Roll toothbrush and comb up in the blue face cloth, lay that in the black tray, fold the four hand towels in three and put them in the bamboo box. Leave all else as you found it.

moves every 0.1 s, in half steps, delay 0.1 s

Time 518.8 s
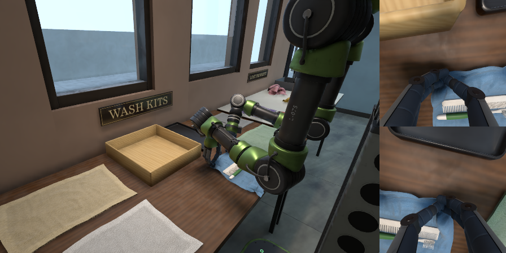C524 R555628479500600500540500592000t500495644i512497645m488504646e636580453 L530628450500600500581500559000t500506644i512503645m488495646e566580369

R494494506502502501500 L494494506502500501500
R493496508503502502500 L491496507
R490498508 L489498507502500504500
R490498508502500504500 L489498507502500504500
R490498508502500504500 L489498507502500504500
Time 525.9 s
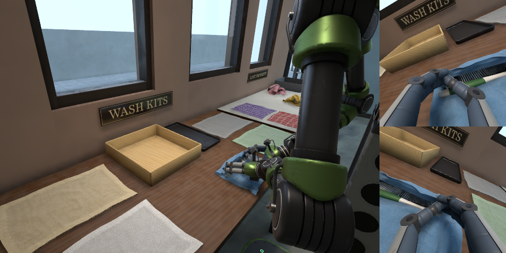C524 R573622461427534559543456579000t500495643i512501645m488506645e689559482 L546623434427534559568544559000t500506643i512500644m488494645e551563314

R513494489t500479503i500519502m500518501 L513492489t500520502i500481502m500482501
R515490486t500490502m500509501 L514490488t500510501m500491501
R516488484t500497501m500503501 L517488487t500503500m500497500
R518484485t500501500m500499500 L520486486t500499500
R518484485m500499500 L521484484m500501500
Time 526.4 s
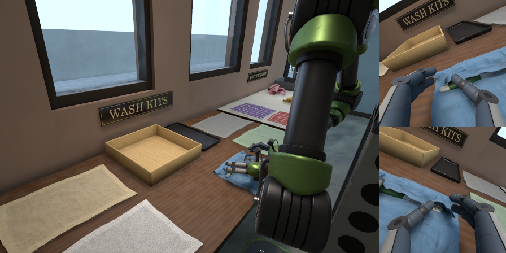C524 R576620459427534559543456579030t500475646i512522646m488523647e682558493 L549621431427534559568544559029t500524645i512479646m488477647e542562316

R518484485t500501500 L518482485
R514484488 L514484488
R510490492
R505494496
L501498498
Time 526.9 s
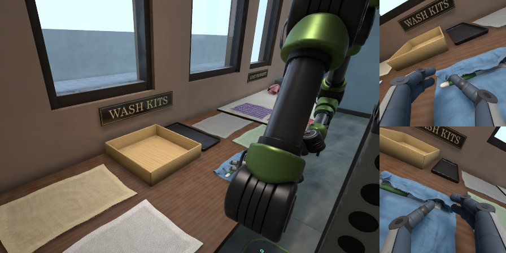C524 R579617456427534559543456579029t500477646i512522646m488522646e674557502 L552618429427534559568544559028t500524645i512478646m488478647e534561320

hold
hold
R503500499497502498500 L504498498500498496500i500499500
R504498498493502496500 L505498496498498492500
R507496497486504492500 L507496492495496485500
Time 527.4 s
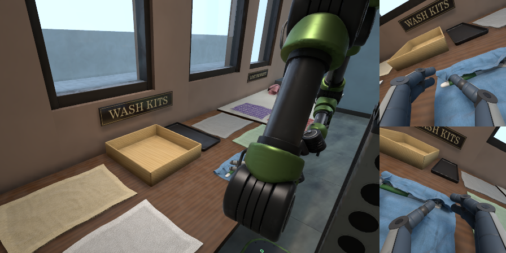C524 R580617456427534559543456579029t500477646i512522646m488522646e674557502 L552618428427534558568544559028t500524645i512478646m488478647e534561320

R508496498483504490500 L508496491492496482500
R511496497479506485500 L511494490491494476500
R511496497475506483500 L511494490489494472500
R509494496474508482500 L509492489490492471500
R511494497474508485500 L509492489490492471500
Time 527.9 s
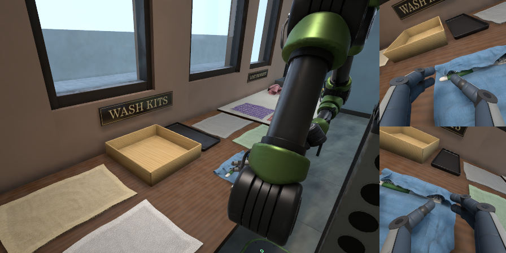C524 R581617456433548556543463583028t500477646i512522646m488522646e681555499 L554617427431548553572537559029t500524645i512477646m488478647e536559316

R512494496474508485500 L510492487490492471500
R511494497475506483500 L509494489489494472500
R509494496474506482500 L511494490490494471500
R511494497473506484500 L511492490490494471500
R512496496473508484500 L512494488490492471500
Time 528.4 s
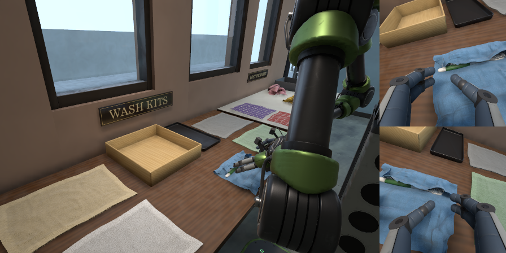C524 R584616455445569548544475586028t500477646i512522646m488522646e698553480 L557616424442569544575524561029t500524645i512477646m488478647e548557308

R510496494473508484500 L510494487487492471500
R510498494474508482500 L510498487487492471500
R511498493475508483500 L512500488487492471500
R513502489476508481500 L514502488487490471500
R514504488477510479500 L515504486486490473500
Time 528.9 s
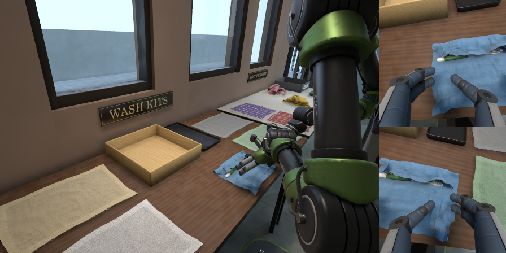C524 R587616454456582537546485587028t500477646i512522646m488522646e703553462 L559616421455582535576514564029t500524645i512477646m488478647e560557305

R516508489477510479500 L515506486485488475500
R516508489477512479500 L514506485485488475500
R516508489477512479500 L514508485483488474500
R516508489478512478500 L515508483483488474500
R515508490478512478500 L515508483485490475500
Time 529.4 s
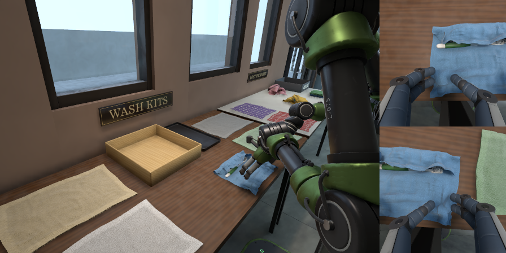C524 R591617451472593525552493585028t500477646i512522646m488522646e701556450 L563617417470593522572507569029t500524645i512477646m488478647e570559307

R517508491478510478500 L514508485485490475500
R515508490477512479500 L514510485485490475500
R516508489479512481500 L514510485482488475500
R515508490479510481500 L513508487484488476500
R514508492482510483500 L512506488486490477500
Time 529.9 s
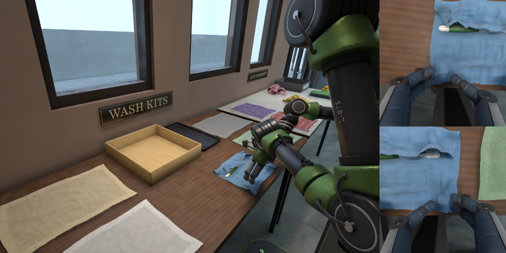C524 R595619448489599511558498581028t500477646i512522646m488522646e696560441 L566619414487599509567502574029t500524645i512477646m488478647e580562311

R511508493486508485500 L509506489490492482500
R510506494488506488500 L508506491491494488500
L506504494495496492500
hold
hold
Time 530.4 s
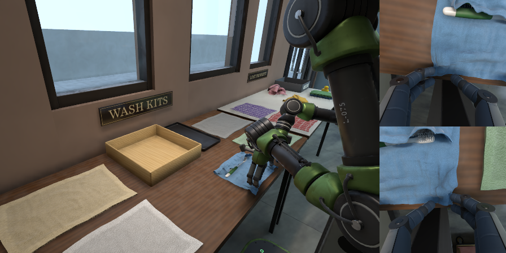C524 R598621446499600500563500578028t500477646i512522646m488522646e692562436 L569621411499600500563500578029t500524645i512477646m488478647e584563315

hold
hold
hold
L499502502
hold
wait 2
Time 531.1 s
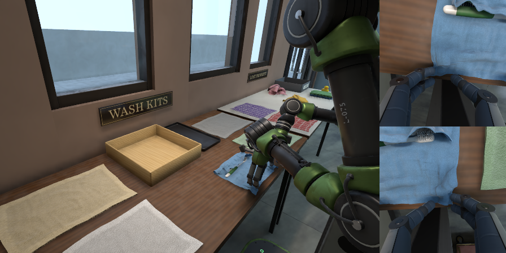C524 R598621446500600500563500578028t500477646i512522646m488522646e691562436 L569621411500600500562500578029t500524645i512477646m488478647e585564315

R502504497500510500500 L502502501500490500500
R504508493500522500500 L504506500500480500500
R506512490500528500500 L507510500500472500500
R504512489500530500500 L507510500500470500500
R504512489500530500500 L507510500500470500500
R504510489500530500500 L506510501500470500500
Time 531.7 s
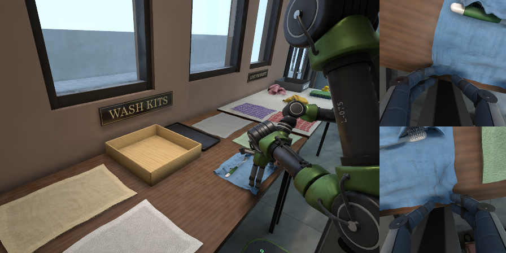C524 R599623445500600500575500566028t500477646i512522646m488522646e697560442 L570622411500600500549500587029t500524645i512477646m488478647e579562311

R506512490500528500500 L506512501500472500500
R505512491500524500500 L506512501500476500500
R503514495500516500500 L504514500
R501514498 L501514498
R500514500 L500514500
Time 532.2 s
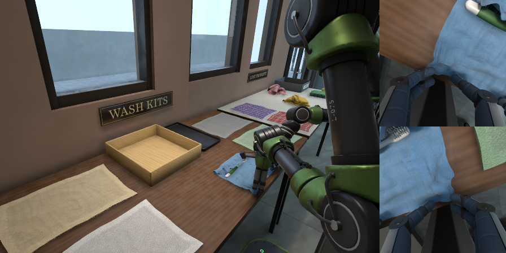C524 R600625443500600500585500552028t500477646i512522646m488522646e700558451 L571625411500600500533500594029t500524645i512477646m488478647e573561309

R500514500 L500512500
L500508500
hold
hold
hold
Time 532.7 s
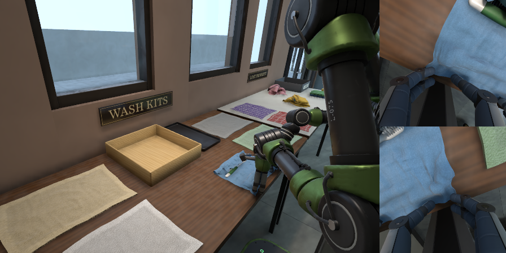C524 R600628443500600500586500552028t500477646i512522646m488522646e699558451 L571627411500600500533500594029t500524645i512477646m488478647e573561309

L500502500
R500502500 L500504500
R500504500 L499506502
R500506500 L499506502
R500506500 L500506500
R500506500 L500506500
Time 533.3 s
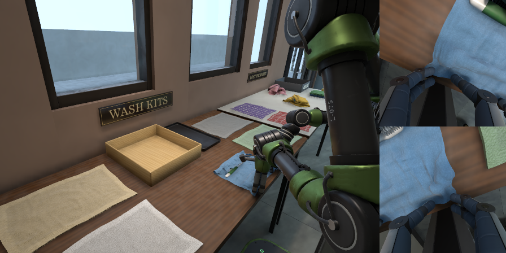C524 R600628443500600500586500552028t500477646i512522646m488522646e699558451 L571628411500600500533500594029t500523645i512477646m488478647e573561310

Rt500499500 L500508500
L498506499
Lt500501501
Li500501501
hold
Rt500498500
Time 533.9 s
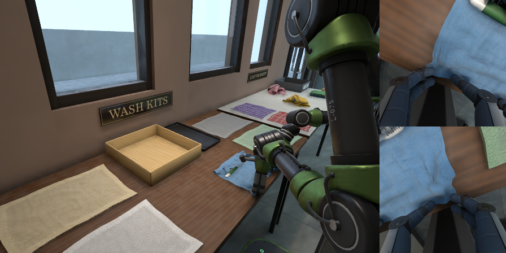C524 R600628443500600500586500552028t500477645i512522646m488522646e699558451 L571628411500600500533500594028t500523645i512478646m488478647e573561310

Ri500501501
Rt500498501 Lt500501501
R498504499t500503501i500496501m500495500 L500506500t500496500i500505500m500505500
R497504498 L501506503t500495500
R495504497t500504500i500495500 L502504504t500495500i500505500m500505500
R495504497t500505500i500494500m500495500 L502504504t500495500i500505500m500505500
R496504495t500505500i500494500m500495500 L504504505t500495500i500504500m500505500
R496504495t500505500i500495500m500495500 L504504505t500495500i500505500m500505500
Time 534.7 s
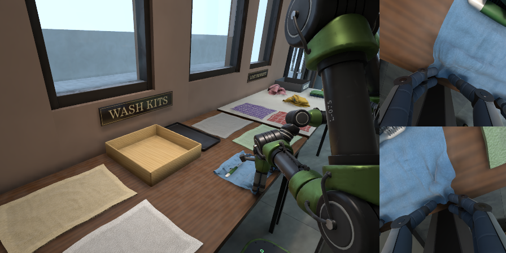C524 R599628442500600500586500552020t500481645i512518647m488517647e699558452 L572628412500600500533500594018t500518645i512483646m488483647e572562310

R498504496t500505500i500495500m500495500 L504504505t500495500i500504500m500505500
R498504496t500505500i500495500m500495500 L504504505t500496500i500504500m500505500
R498504496t500505500i500495500m500495500 L504506505t500496500i500504500m500505500
R496506495t500505500i500495500m500495500 L504504505t500496500i500504500m500505500
R498506496t500505500i500495500m500495500 L502504504t500496500i500504500m500505500
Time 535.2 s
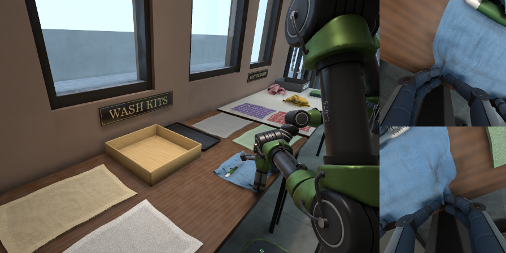C524 R598628441500600500586500552005t500487645i512510647m488510647e698559454 L572628413500600500533500594005t500512645i512489646m488490647e570562311

Rt500505500i500495500m500495500 Lt500496501i500504501m500505500
R503504499t500505500i500495500m500495500 L500506500t500496501i500504501m500505500
Rt500499500i500495500m500495500 Lt500496500i500505500m500505500
Rt500502499i500498499m500499499 Lt500500499i500506500m500504500
Rt500513494i500490495m500491496 L499506497t500500499i500507499
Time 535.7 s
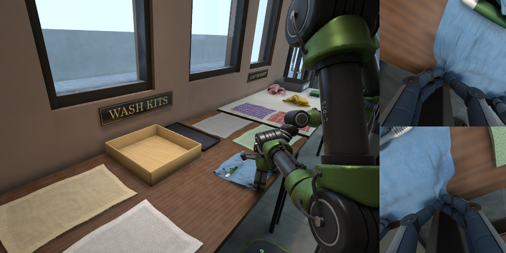C524 R597628441500600500586500552000t500491646i512505647m488503647e697560455 L573628414500600500533500594000t500508646i512493647m488497647e570563312

Rt500524487i500483490m500484491 Lt500493497i500505497m500505497
Rt500529482i500477487m500479488 Lt500481491i500512493m500512493
Rm500482489 Lt500472483i500519488m500519488
Lt500471482i500523487m500520488
hold
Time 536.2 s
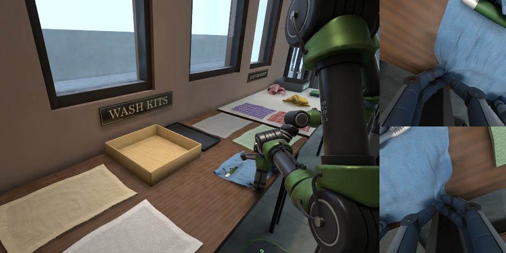C524 R597628441500600500586500552000t500495644i512504646m488498644e697560456 L573628414500600500533500594000t500506644i512494646m488502645e570563312

Li500523488
R500500500 L499500497
R500494500500498500500 L498494499
R497486501500496500500 L497486501500504500500
R496480502498494499500t500525484 L495480504500506500500
R493474503498492499500 L492474505500506500500
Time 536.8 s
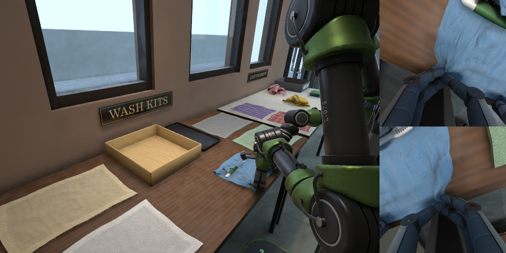C524 R597627441500600500585500553000t500495644i512504646m488498644e697560455 L572627414500600500534500594000t500505644i512494647m488502645e570563312

R492468505500492500500 L492470505500508500500
R490466506500490500500 L490466506500508500500
R488464509500490500500 L489466507500510500500
R485464510500490500500 L488466509500510500500
R487464511501490498500 L486466512500510500500
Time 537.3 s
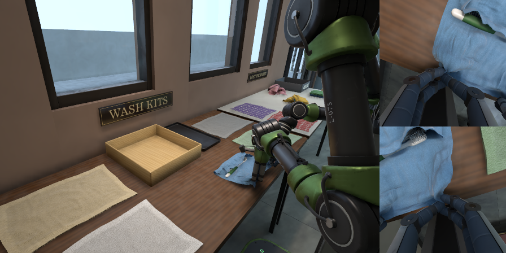C524 R595619442500600500581500559000t500495644i512504646m488498644e695561449 L570619415500600500541500591000t500505644i512494647m488502645e576564314

R484466511501490498500 L483466513500510500500
R480466514500490500500 L481466512500512500500
R479468516500490500500 L480470514498512499500
R478470517500488500500 L479470516498510499500
R476472516500488500500 L476472516500510500500t500475484
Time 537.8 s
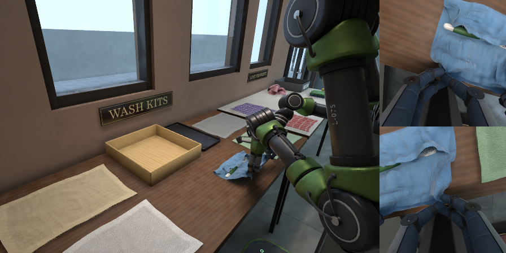C524 R591612445500600500576500565000t500495644i512504646m488498644e690565445 L567613418500600500547500588000t500504644i512494647m488502645e580567319

R475472518500490500500 L475474518500510500500
R475474518498490499500 L475476518500510500500
R473476521501490498500 L474478520500510500500
R471480522500490500500 L472480520500510500500
R471482522500490500500 L472482520500510500500
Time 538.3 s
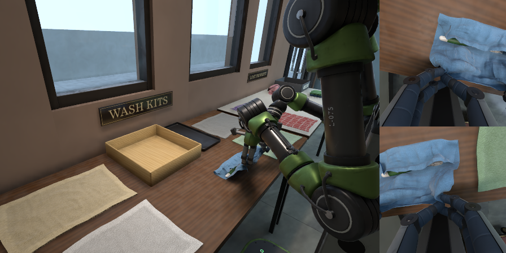C524 R586606449500600500571500571000t500495644i512504646m488498644e680570441 L561607422500600500554500584000t500504644i512494647m488502645e583571328

R471486522500490500500 L472486520500510500500
R471488522500490500500 L471488522500510500500
R472488520501492498500 L472490520500508500500
R473488519500492500500 L474490520500508500500
R476490516500494500500 L478490517499508502500
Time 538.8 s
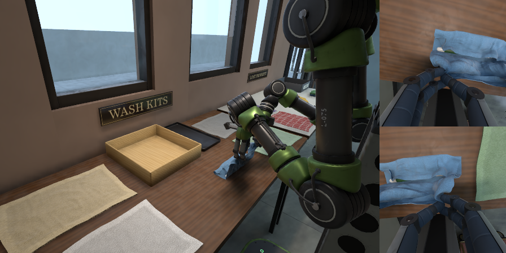C524 R579603454501600500565500576000t500495644i512504646m488498644e669575442 L555604427500600500560500580000t500504644i512494647m488502645e582575339

R480494514500494500500 L482492515
R487496511 L488494509
L493496503500502500500
R499498502
hold
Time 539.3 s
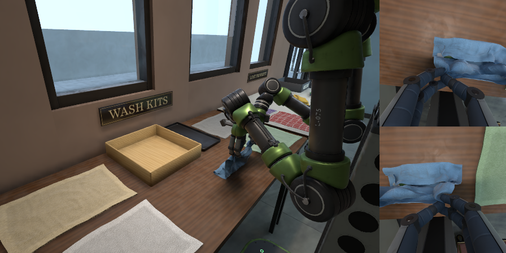C524 R575602456501600500563500578000t500495644i512504646m488498644e662577443 L551603429500600500563500578000t500504644i512494647m488502645e580577345

hold
L500500500
hold
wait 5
R495500504 L496500502
R489500507498500499500 L490500508499500497500
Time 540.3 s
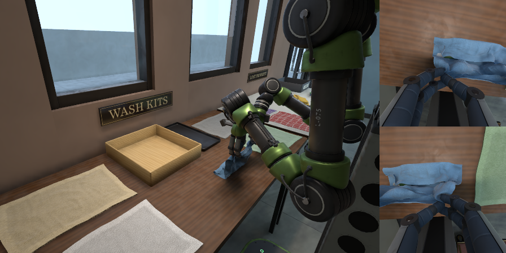C524 R575602456501600500563500578000t500495644i512504646m488498644e662577443 L551603429500600500563500578000t500504644i512494647m488502645e580577345

R481502512498500496500 L484502511498500496500
R478504517496498495500 L479502516498500496500
R474506520496498495500 L475504518496500495500
R472506523496500495500 L473504521496500495500
R471508522494500494500 L473506521496500495500
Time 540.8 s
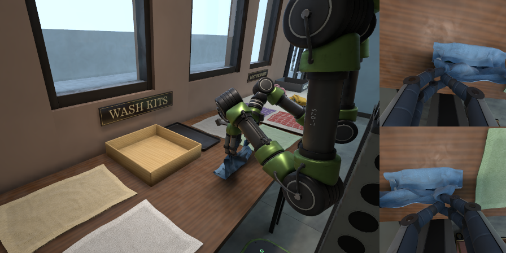C524 R571603460503600498562500578000t500495644i512504646m488498644e656579445 L547604432503600498563500578000t500504644i512494647m488502645e578578350

R471510522493500491500 L472508520496500495500
R471512522493500491500 L472512520494500494500
R471514522493500491500 L472514520495500492500
R472516520492500490500 L473516521495500492500
R473518521492500490500 L473518521495500492500
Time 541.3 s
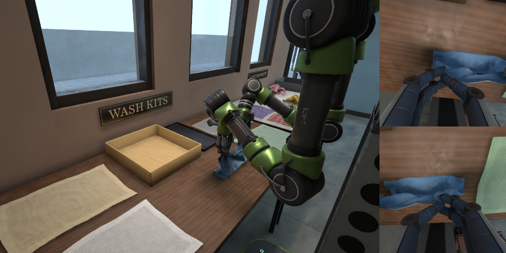C524 R564606465510599492562500578000t500495644i512504646m488498644e645580449 L541606437508600494563500578000t500504644i512494647m488502645e573580359

R474520520492500490500 L474520520494500494500
R477522519493500491500 L475522518494500494500
R478524517493500491500 L478524517494500494500
R479526516493500491500 L479524516494500494500
R479526516493500491500 L479526516494500494500
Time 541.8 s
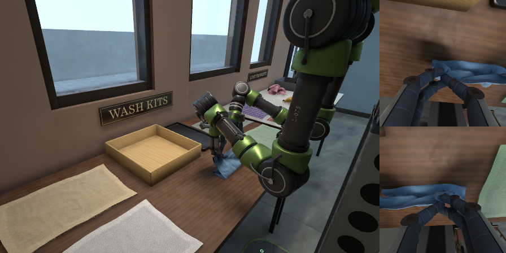C524 R558612469518597486562500578000t500495644i512504646m488498644e634580454 L535612442513599489563500578000t500504644i512494647m488502645e567580368

R480526514493500491500 L480526514495500492500
R483526513493500491500 L483526513495500492500
R484526511494500494500 L484526511496500495500
R487526511494500494500 L487526511496500495500
R488526509494500494500 L490526508496500495500
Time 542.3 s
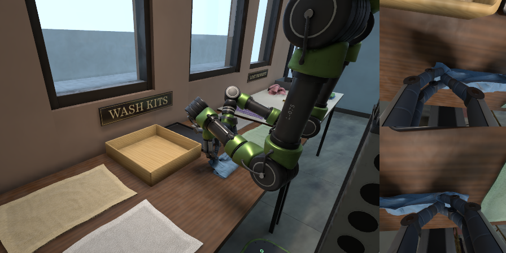C524 R555617472523595481562500578000t500496644i512504646m488498644e629580457 L531617444518597486563500578000t500504644i512494647m488502645e563580372

R490526508496500495500 L490524508
R491526507498500496500 L491524507
R494522506 L492522505
R495520504 L496520502500500500500
R499516502 L499516502
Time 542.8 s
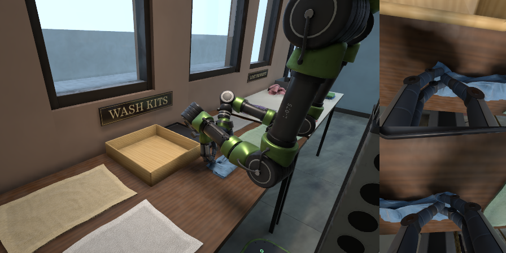C524 R552623474526594479562500578000t500496644i512504646m488498644e625579459 L529623446520597484563500578000t500504644i512494647m488502645e561580375

R499514502 L499514502
hold
hold
hold
hold
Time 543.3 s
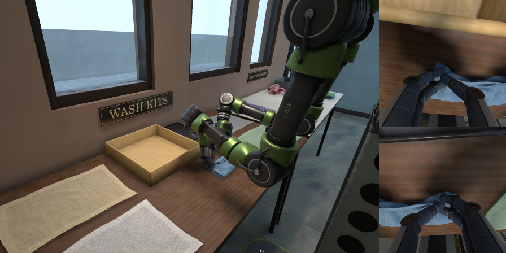C524 R552625474526594479562500578000t500496644i512504646m488498644e624579459 L529625447520597484563500578000t500504644i512494647m488502645e561580375

hold
hold
R502498497 L502498497
hold
hold
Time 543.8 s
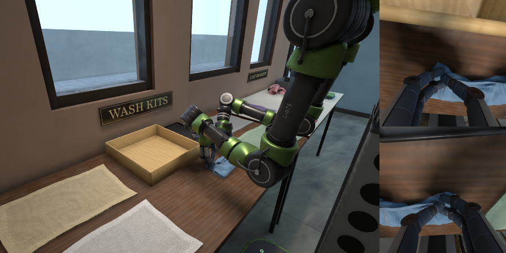C524 R552625474526594479562500578000t500496644i512504646m488498644e624579459 L529625446520597484563500578000t500504644i512494647m488502645e561580375

L503498499
hold
hold
R502500501t500521487i500481490m500488492 L498500499t500479486i500519489m500513491
R501500503t500505495i500497496m500503498 L496500500t500495495i500504495m500497498
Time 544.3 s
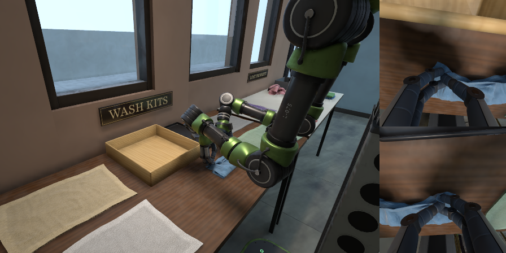C524 R552625474526594479562500578000t500496644i512504646m488498644e624579459 L529625446520597484563500578000t500504644i512494647m488502645e561580375

R499498506t500485501i500515500m500516501 L493498500t500515501i500487499m500481501
R498498508t500479502i500516500m500522502 L493498500t500522502i500481500m500476502
R498496508t500475503i500523501 L493496500t500525503i500479501m500478503
R499494509t500486502i500514501m500516502 L493494500t500514501i500487501m500485501
R499488509t500495501i500508501 L492488498t500505501i500495501
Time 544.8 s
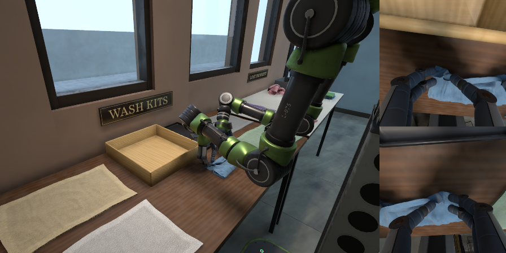C524 R552625476526594479562500578028t500475645i512522646m488519646e624579460 L527625447520597484563500578030t500525645i512476646m488479646e560580376

R500482507i500502500 L492482498m500497500
R501472505t500501500 L495472497t500499500
R502464504 L498466496
R504460505 L499460495
R505462503 L499460495
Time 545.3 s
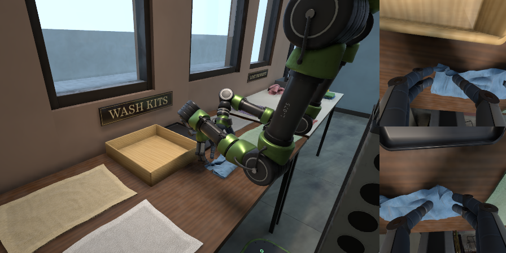C524 R552619477526594479562500578035t500473646i512526646m488525646e622579461 L525619446520597484563500578035t500527645i512474647m488475646e559579377

R504466500 L498464496
R503472499 L499472497
hold
L501492498
hold
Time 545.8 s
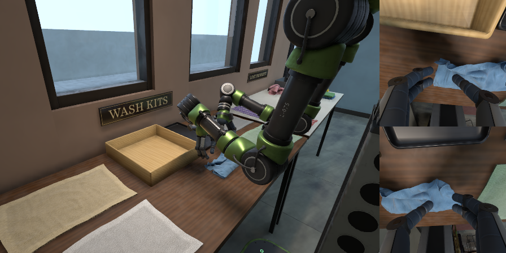C524 R552614478526594479562500578035t500473646i512526646m488525646e622578461 L525614446520597484563500578035t500527645i512474647m488475646e558579377

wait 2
R501494498 L503496499
R501486498e496488502 L503486499e498488503
R500472500e496474502 L501472498e498474503
R502456501e496458502 L501456498e498458503
R503444499e496450502 L501444498e496450502
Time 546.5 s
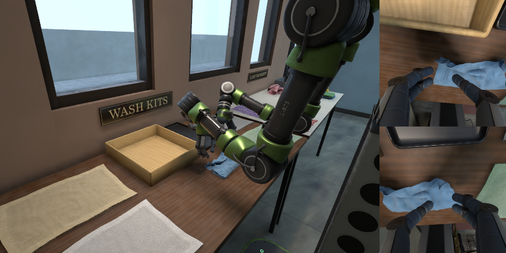C524 R552611478526594479562500578035t500473646i512526646m488525646e622577461 L525611446520597484563500578035t500527645i512474647m488475646e558578378

R503434499e496446502 L503436499e495448504
R501438498e496448502 L503440499e495448504
R501444498e496448502 L501446498e498450503
R501450498e497450501 L501448498e498450503
R501452498e499450502 L501452498e499450502
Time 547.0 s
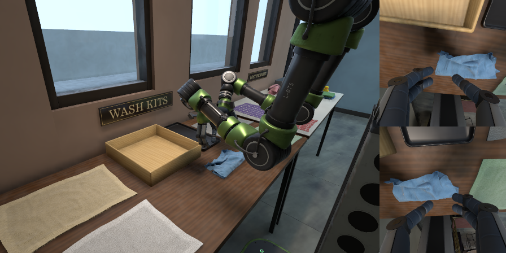C524 R552599478526594479562500578035t500473646i512526646m488525646e621566461 L525599446520597484563500578035t500527645i512474647m488475646e558567378

R503452499e499450502 L503452499e499450502
R503452499e499450502 L503452499e499450502
R503452499e499450502 L501450498e499450502
R501450498e497450501 L501450498e499450502
R501448498e497450501 L501450498e499450502
